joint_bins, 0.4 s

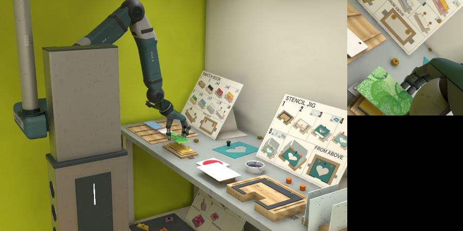R joints 90 44 126 -27 0, 78 -476 64, 0 -1 -100, 0 -100 1, 55, tips 15 10 125, 21 80 125, 4 79 126. Torso joints 696. Base. Camera -1524 451 683, 84 -47 -27, -49 -87 0

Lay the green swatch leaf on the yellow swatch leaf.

136 139 121 124 115 105 128 128 128 128 128 128 128 128 128 128 128 128 128
